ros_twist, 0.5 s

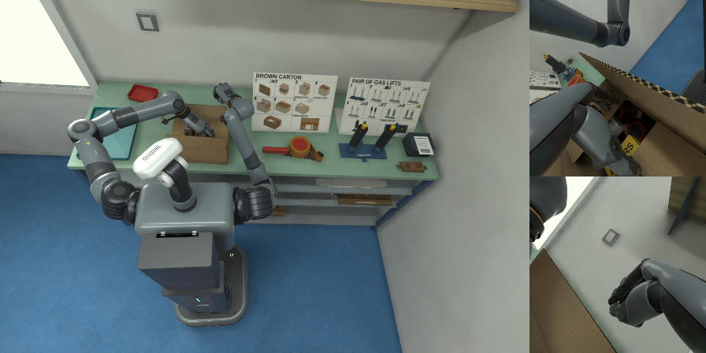R 659 -69 1067, 51 30 -80, 68 42 59, 0, tips 16 41 123, 24 52 125, 6 51 125, -13 51 121. L 514 24 944, 0 1 -100, 37 93 1, 96, tips 18 10 122, 29 -106 124, 6 -107 124, -18 -107 121. Base. Camera -320 -156 2044, 49 -10 -86, -5 -100 8

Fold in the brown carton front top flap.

right_twist: {linear: {x: -0.037, y: -0.001, z: -0.052}, angular: {x: 0.00, y: 0.00, z: 0.02}}
right_gripper: {position: 0.000}
right_thumb: {thumb_x: -0.002, thumb_y: -0.001, thumb_z: 0.000}
right_index: {index_x: 0.000, index_y: 0.000, index_z: 0.000}
right_middle: {middle_x: 0.000, middle_y: 0.000, middle_z: 0.000}
right_ring: {ring_x: 0.000, ring_y: 0.000, ring_z: 0.000}
left_twist: {linear: {x: -0.002, y: -0.004, z: -0.001}, angular: {x: 0.00, y: -0.01, z: 0.02}}
left_gripper: {position: 0.096}
left_thumb: {thumb_x: 0.000, thumb_y: 0.000, thumb_z: 0.000}
left_index: {index_x: 0.000, index_y: 0.000, index_z: 0.000}
left_middle: {middle_x: 0.000, middle_y: 0.000, middle_z: 0.000}
left_ring: {ring_x: 0.000, ring_y: 0.000, ring_z: 0.000}
cmd_vel: {linear: {x: 0.000, y: 0.000}, angular: {z: 0.000}}
